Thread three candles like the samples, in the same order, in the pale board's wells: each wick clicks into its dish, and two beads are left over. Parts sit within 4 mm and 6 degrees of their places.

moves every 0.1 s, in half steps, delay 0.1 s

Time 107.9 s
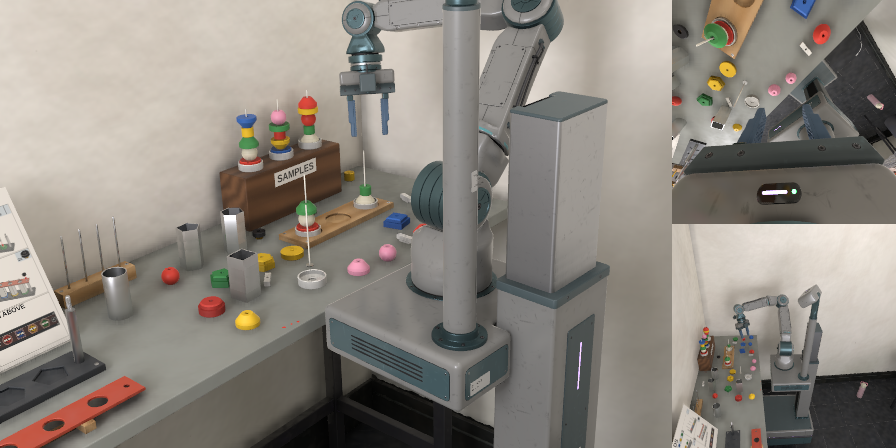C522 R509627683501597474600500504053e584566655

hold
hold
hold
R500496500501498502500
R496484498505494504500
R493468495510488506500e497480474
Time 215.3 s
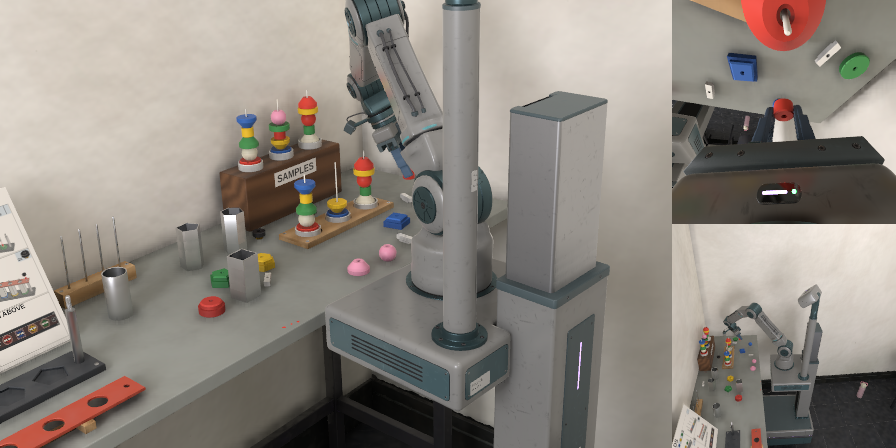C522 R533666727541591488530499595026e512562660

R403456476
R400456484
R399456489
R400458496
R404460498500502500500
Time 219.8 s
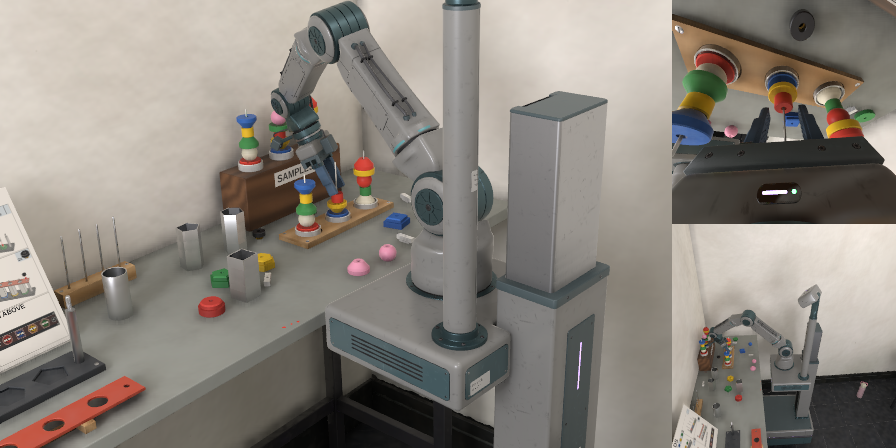C522 R490670719541590487531500595040e495570658

R545474485
R574486476500496500500e531462473
R595496477500494500500
R602498485500494500500
R600498513500494500500
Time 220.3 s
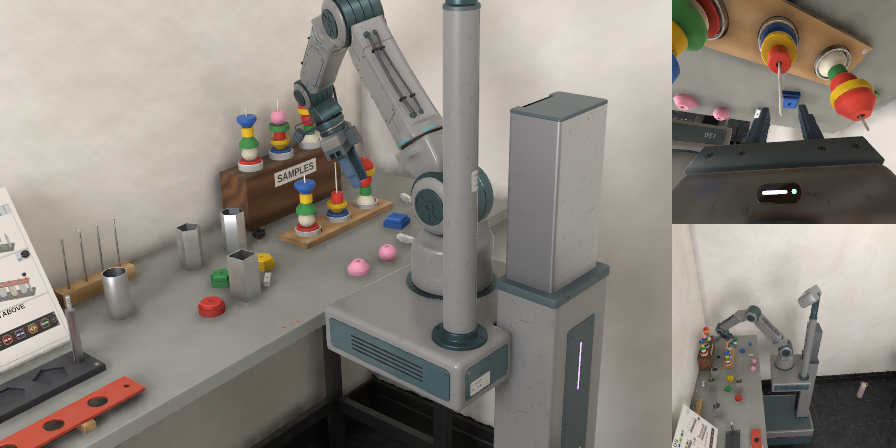C522 R503666715541591489528500596040e502562653

R595498544500492500500
R582500570500492500500
R572500583500492500525
R561500592500492500500
R555502595500492500500
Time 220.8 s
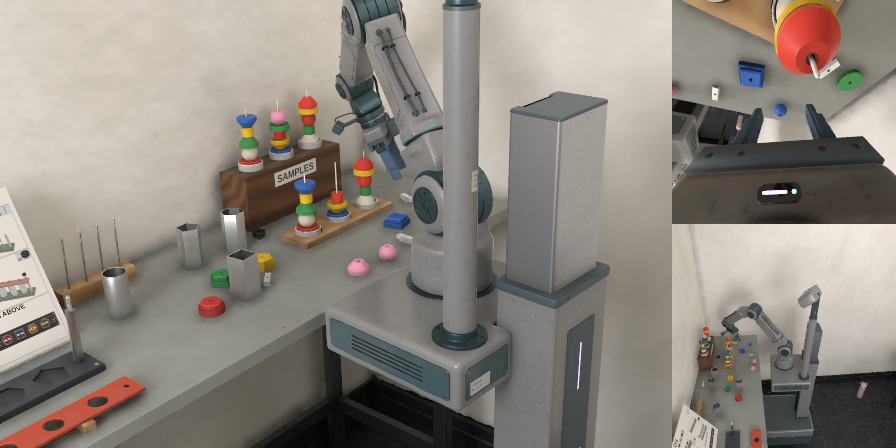C522 R526665727541591491522500598061e511562659

R552506597500492500500
R550514598502492499500
R547530593502494499500
R541544583500494500500
R530550559
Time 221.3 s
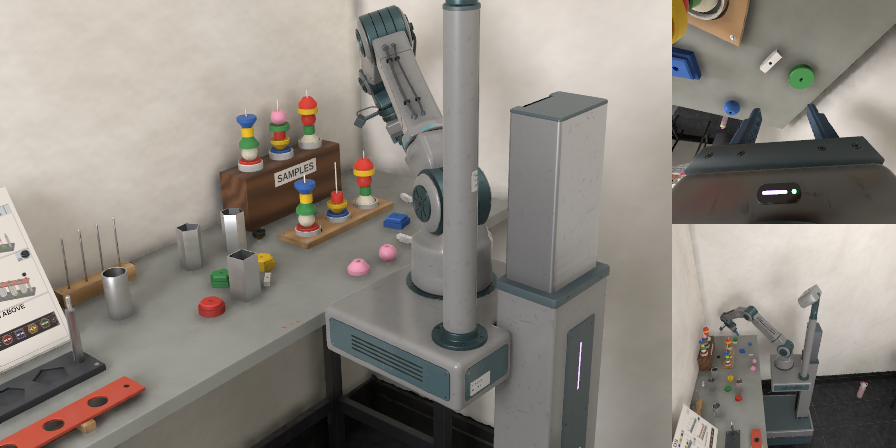C522 R541670754542591493515500599065e517576676

R517548534502496499500
R506538515
R501526506
R501516502
R500510500
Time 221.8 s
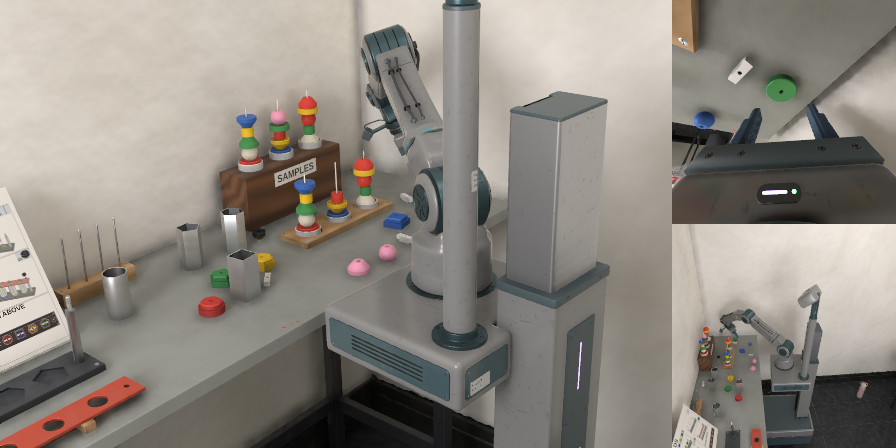C522 R545679760542591495513500599065e519586684

hold
hold
hold
R498518497
R498538497
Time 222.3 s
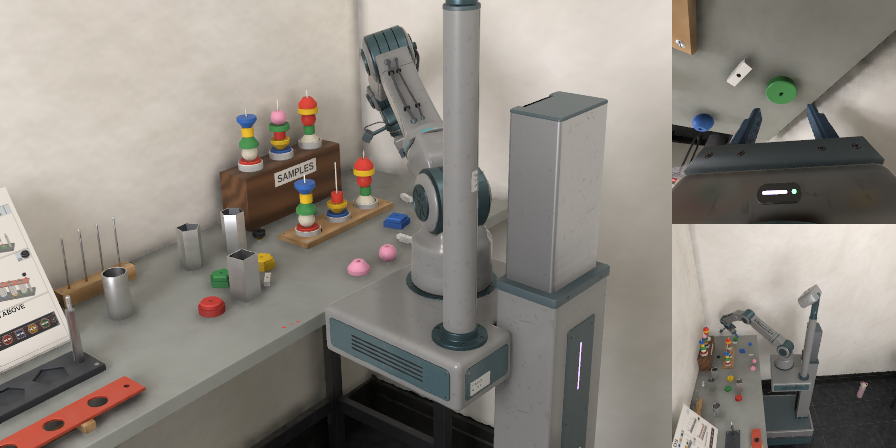C522 R545681760542591495513500599065e519587685

R498544497
R500534500
R500522500
R500512500
hold
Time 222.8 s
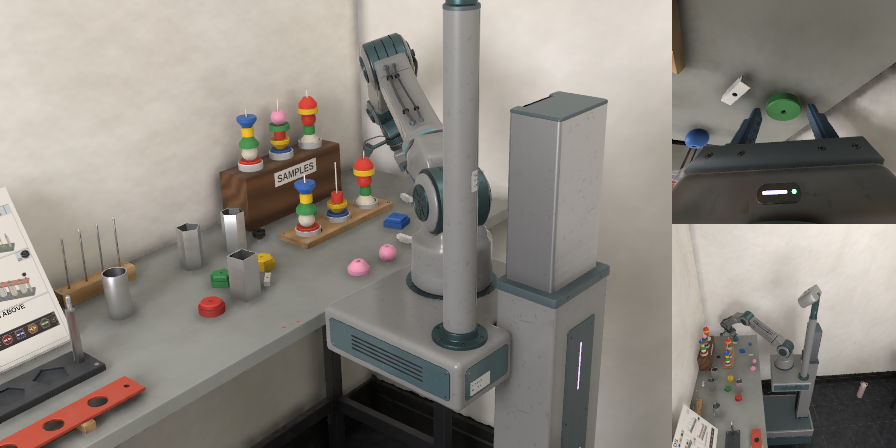C522 R545689760542591495513500599065e518591687

hold
R500500500500500500460
R500500500500500500460
R500498500500500500460
R500498500500500500490
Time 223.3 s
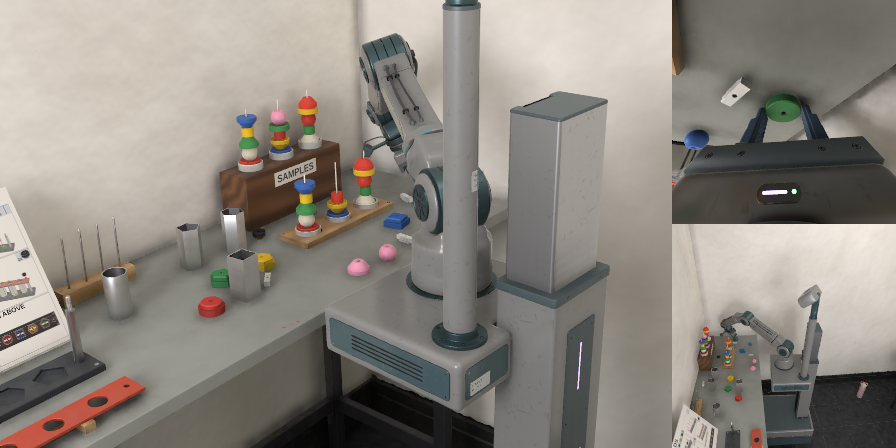C522 R545690760542591495513500599048e518591687

R500496500500500500490
R500480500500500500490
R500458500
R499430498
R496410498
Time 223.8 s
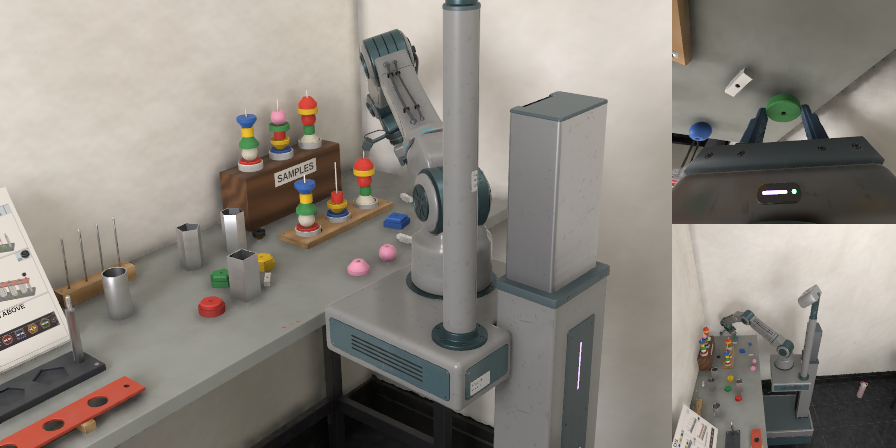C522 R545685760542591495513500599048e519589686

R489396493
R478396485e491452464
R459406473
R444418463
R430436455
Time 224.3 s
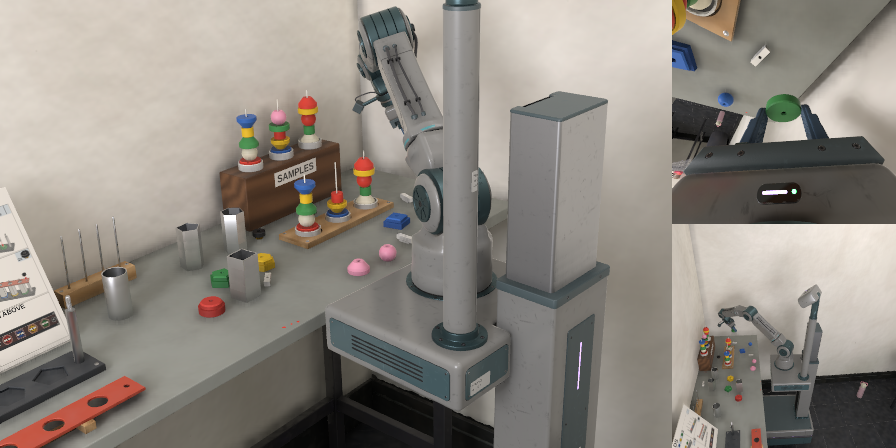C522 R538659756542591495512500599048e517576677

R421452449
R412470445
R408480442
R408488442498502501500
R408490442
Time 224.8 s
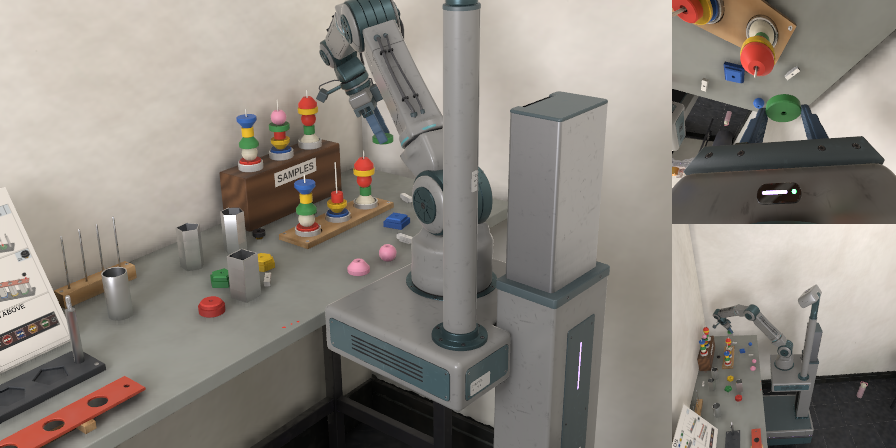C522 R516649742542591495512500599048e510567665

R408490442
R408490442
R409490444
R415492445
R429492453
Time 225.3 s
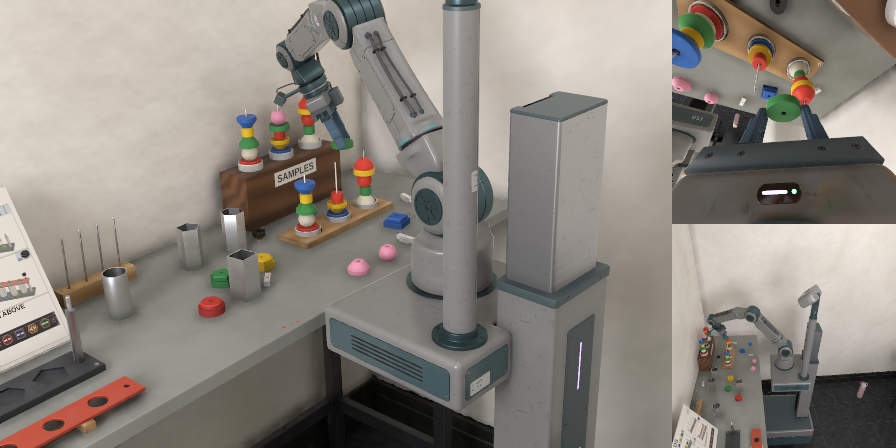C522 R495646729542591494513500599048e502563655

R447494464
R464496477
R476498486
R486498492
R494498497
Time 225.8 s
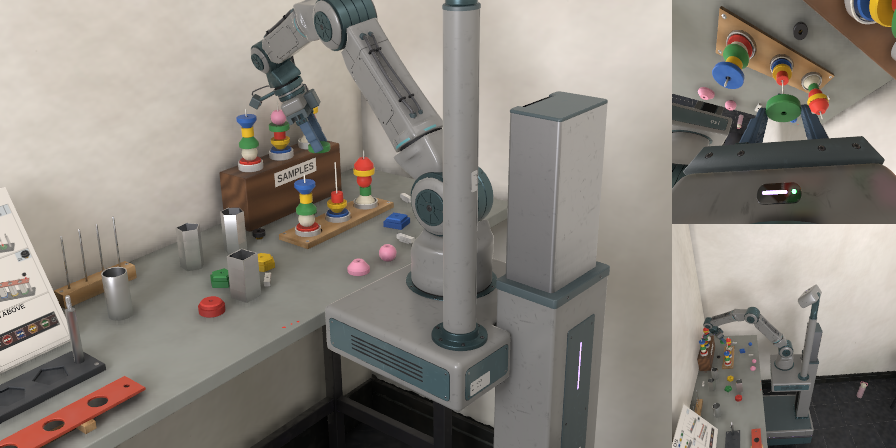C522 R481645720542591494513500599048e498563651

hold
R500500500
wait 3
R512504497
R528508496
R537510497
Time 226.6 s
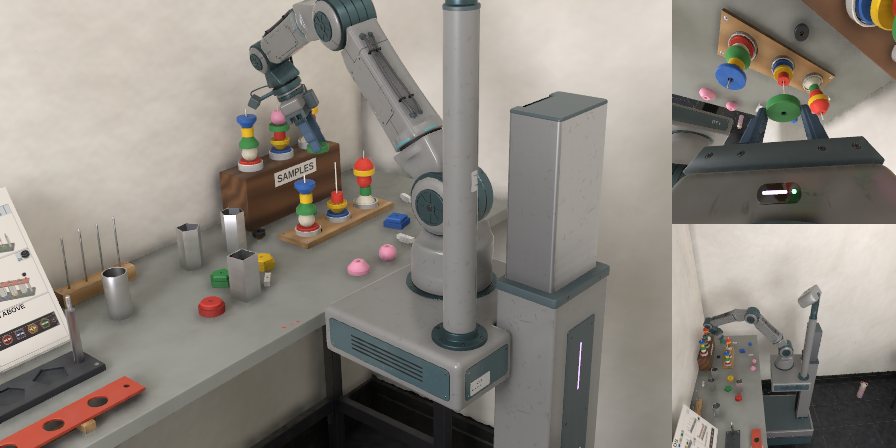C522 R481645720542591494513500599048e498562651

R537512497
R530514496
R521516497
R511518498
R504522500
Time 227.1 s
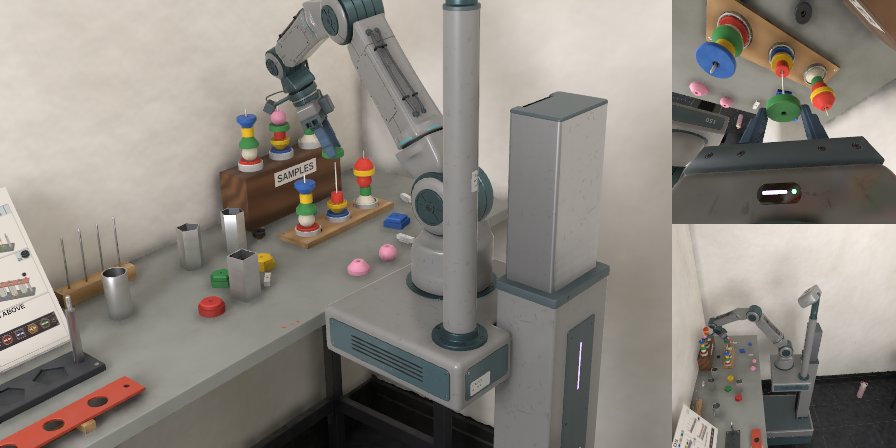C522 R489648719542591494513500599048e502560650

R500522500
R500524500
R500532500
R500544500
R500558500e479520512
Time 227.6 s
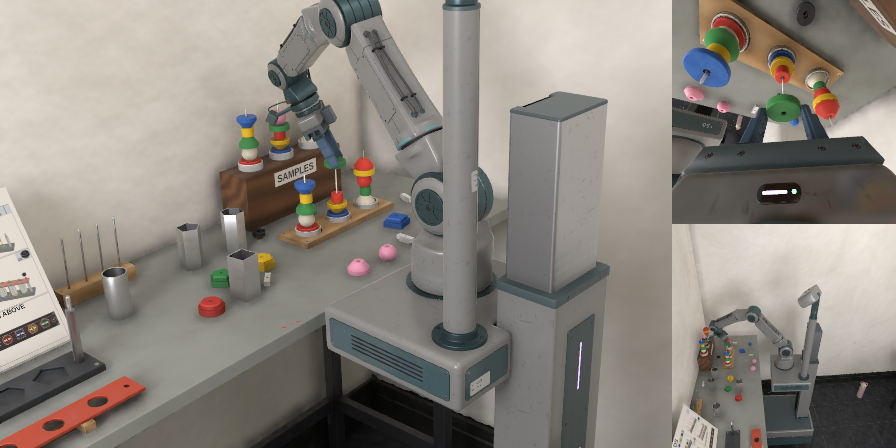C522 R490655719542591494513500599048e500562651

R500564500
R500554500
R501538502
R500522500
R500510500501500502514
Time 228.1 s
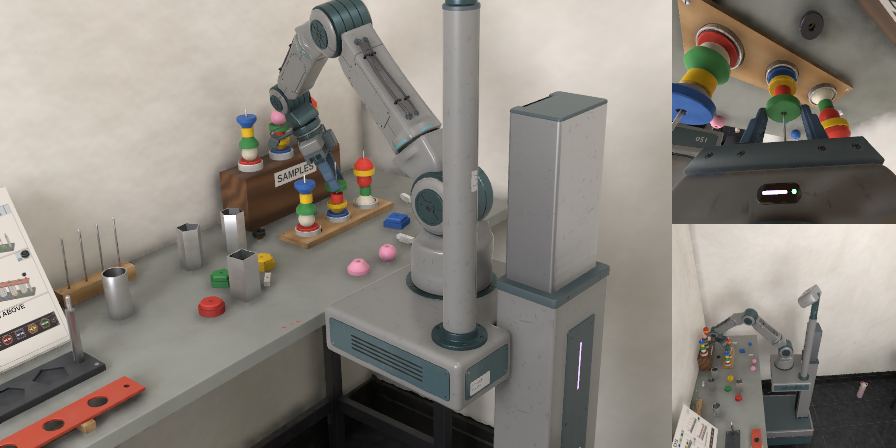C522 R490669719542591494513500599048e496567655

hold
R500500500
hold
hold
hold
R497482499
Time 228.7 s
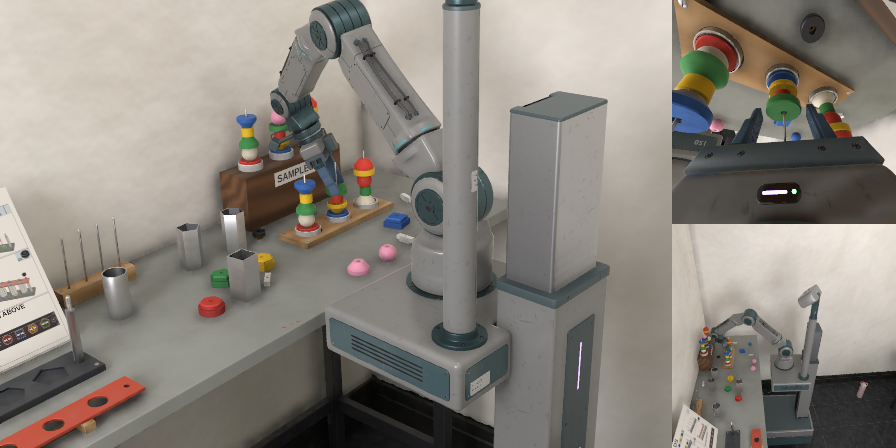C522 R490670719541591494513500599062e496567655

R496464500
R498456497
R507466489
R531486473
R556502453
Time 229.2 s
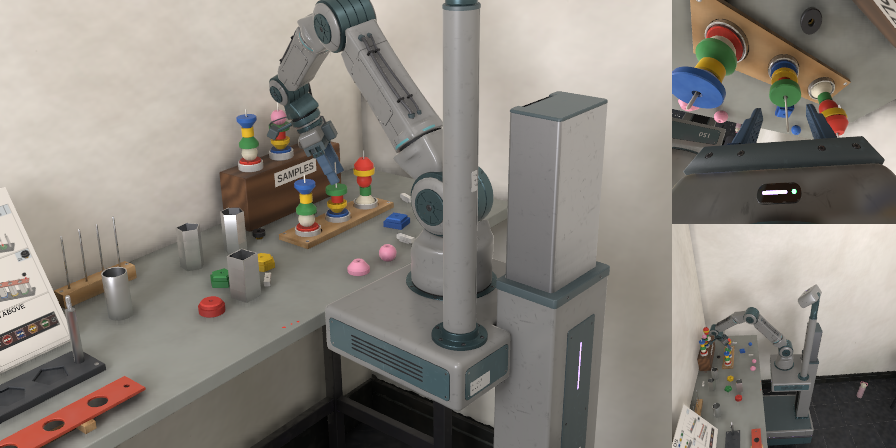C522 R491663718541591495513500599062e498564653

R573514439
R574522429
R567526420499500498500
R558526413499500498490
R547524406
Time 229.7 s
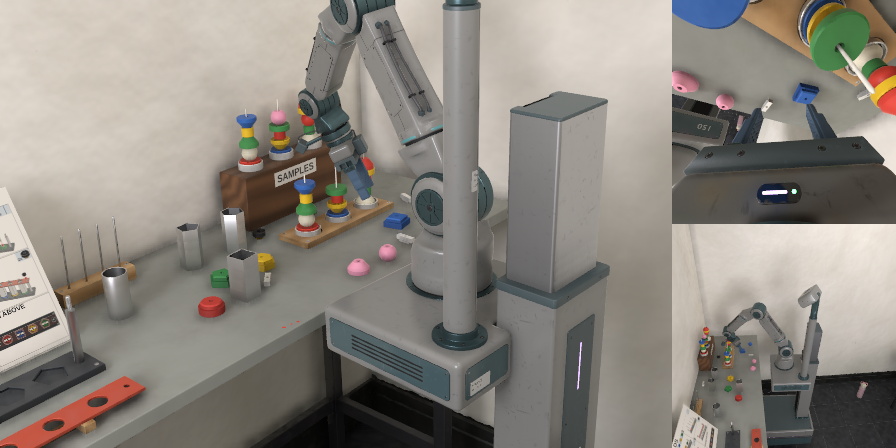C522 R507667702541591495513500599062e506554644

R535524401
R525524400
R520524403
R513520419
R508514438
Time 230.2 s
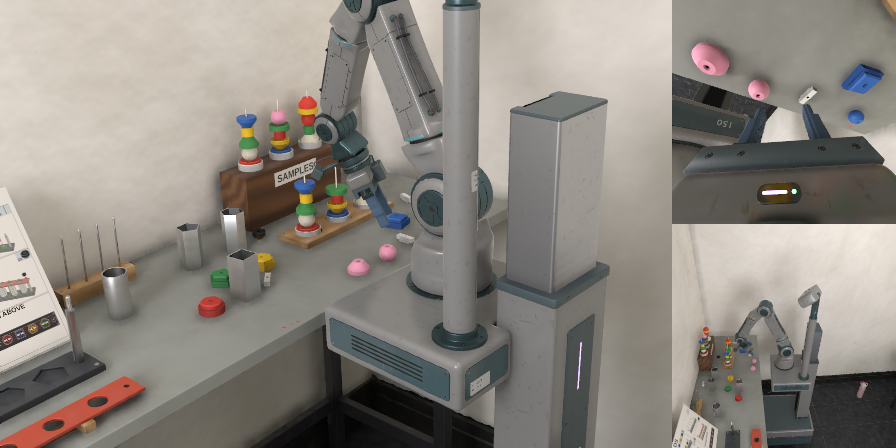C522 R516674675542591495513500599052e511548633

R504510459
R503506473
R501504486
R499502491
hold
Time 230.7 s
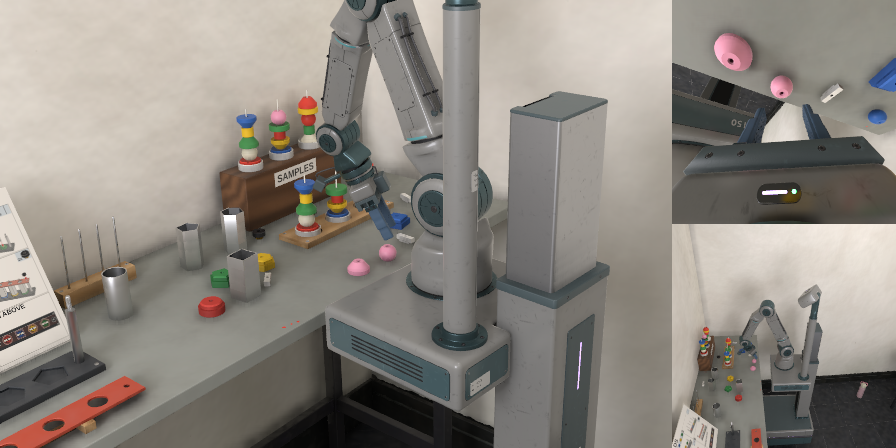C522 R517676666542591494513500599052e512546629

hold
hold
R499526498
R500552496
R499560498
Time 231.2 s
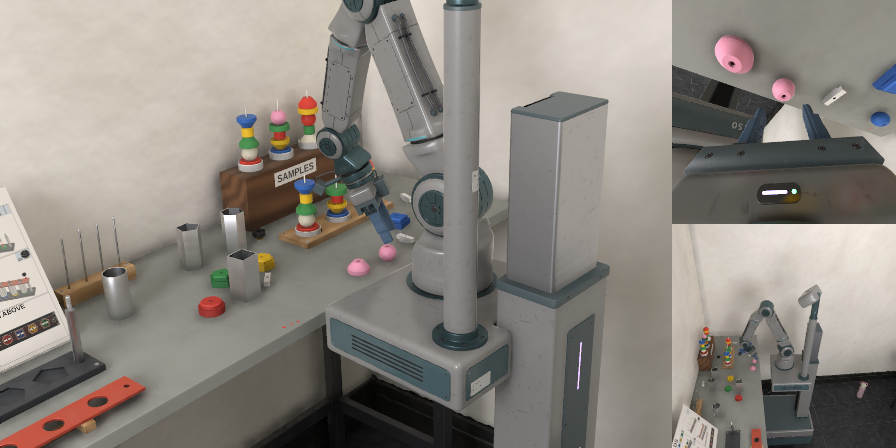C522 R517678666542591494513500599052e511547630

R500548500
R500530500
R500514500
R500504500
hold
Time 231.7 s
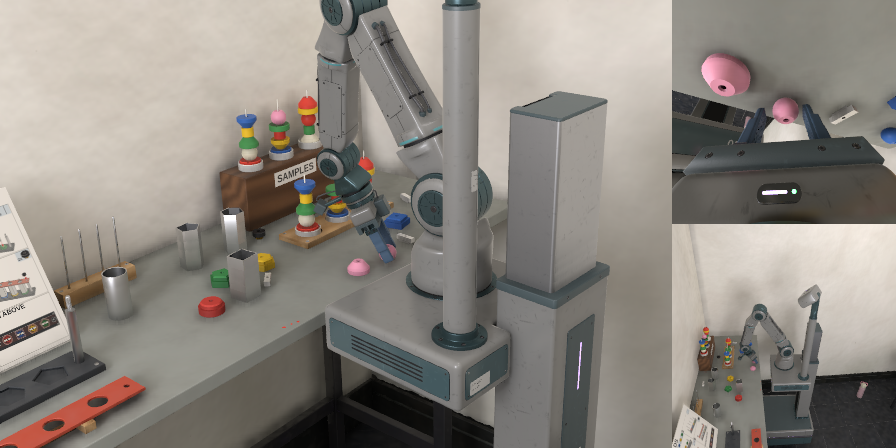C522 R517688665542590494513500599052e502553637

R500500500500500500460
R500500500500500500460
R500500500500500500460
hold
R500496500
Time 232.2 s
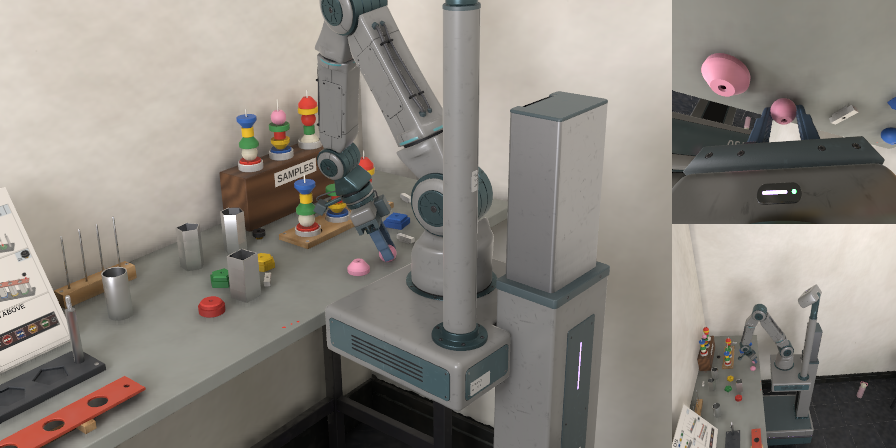C522 R517688665542590494513500599034e502553637

R498482504
R493464511
R482444529
R470432548
R460432563
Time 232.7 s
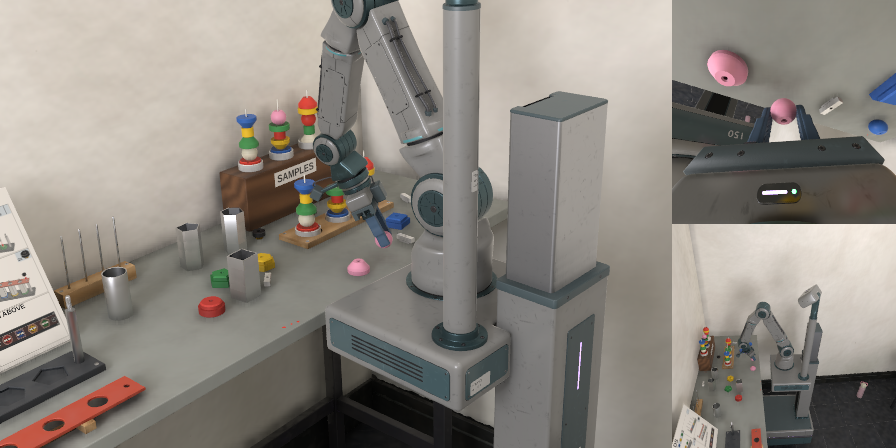C522 R514680669542591494513500599034e507550634

R456438572
R453444578e491506508
R451446579
R450448580502498499500
R450450580
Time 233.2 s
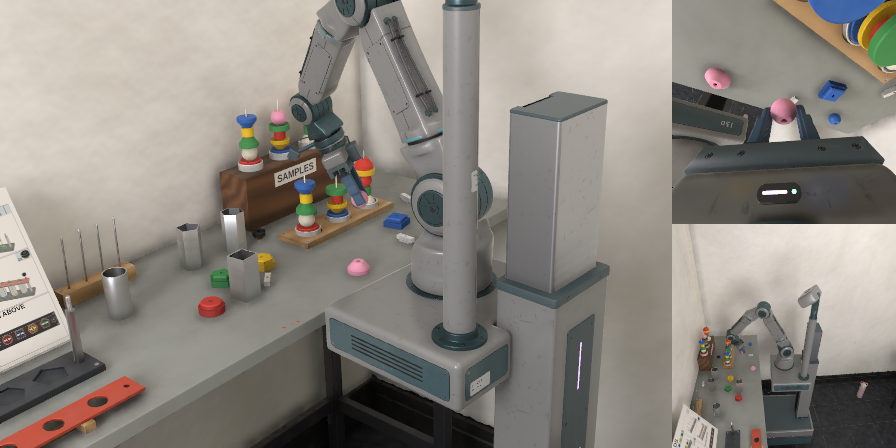C522 R503665686542591494513500599034e508550635

R450452580
R450452580
R451452579
R454454576
R463462563
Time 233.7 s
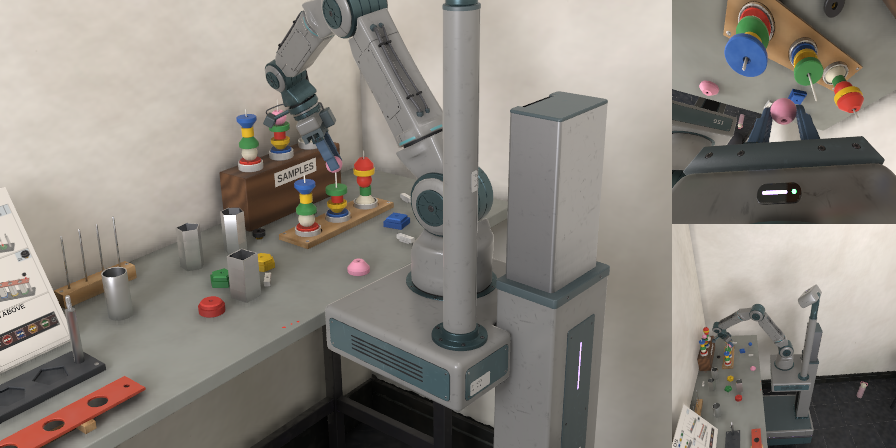C522 R489651709542591495513500599034e503556643

R472470547
R481480532
R489488520
R493494511
R495496507
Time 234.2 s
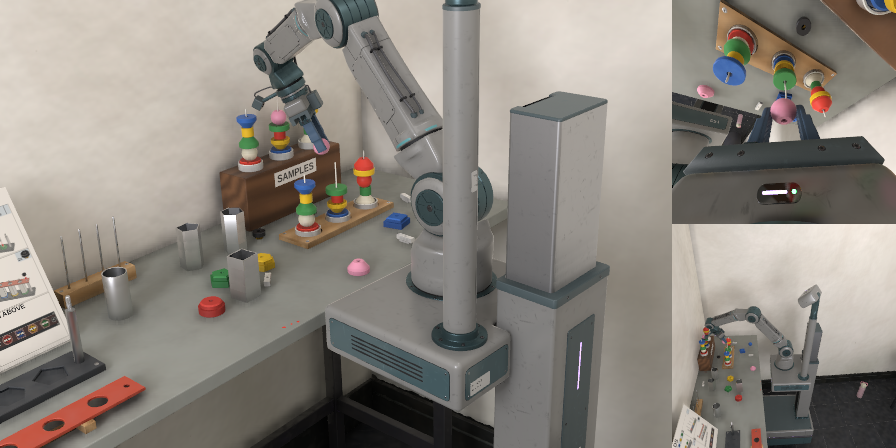C522 R483645719542591495513500599034e499561649

R498498504
hold
hold
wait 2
R511502498
R521506497
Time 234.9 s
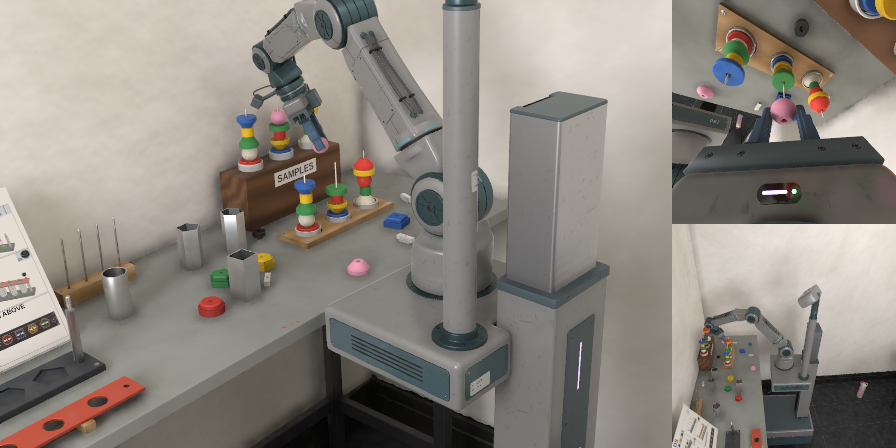C522 R483645720542591495512500599034e499562650

R530508496
R533510497
R527512498
R520514498
R509518499
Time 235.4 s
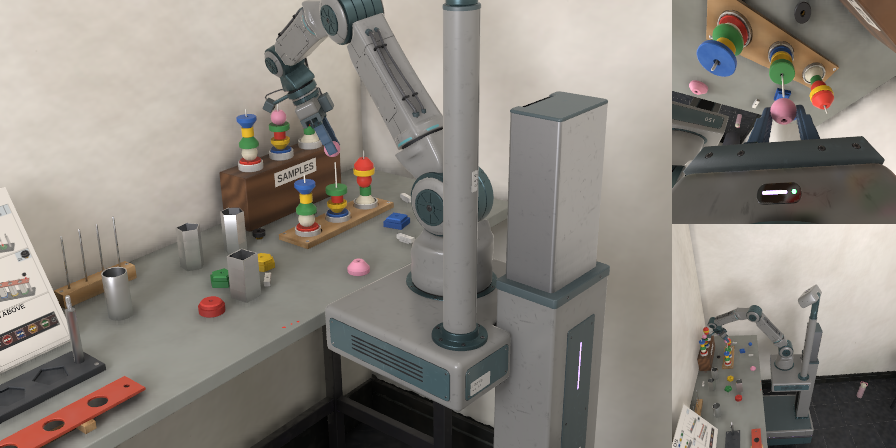C522 R490647719542591495513500599034e501560649

R504520500
R500522500
R500522500
R500528500
R500536500
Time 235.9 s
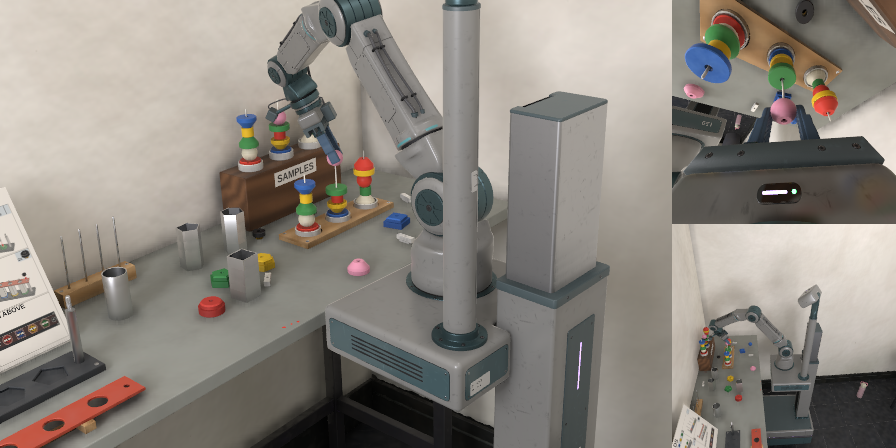C522 R491653719542590495513500599034e501561650

R500546500
R500550500
R500542500
R500530500
R500516500
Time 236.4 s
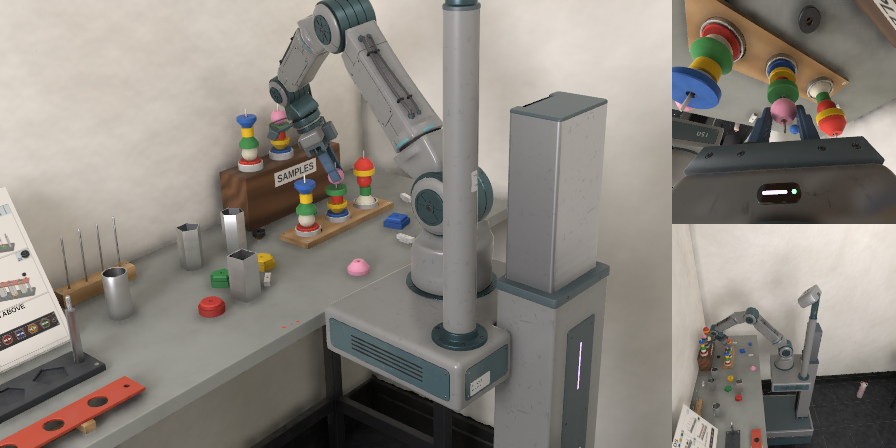C522 R491664719542590495513500599034e498564653

R500508500500500500516
hold
R500502500
hold
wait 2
R496480500
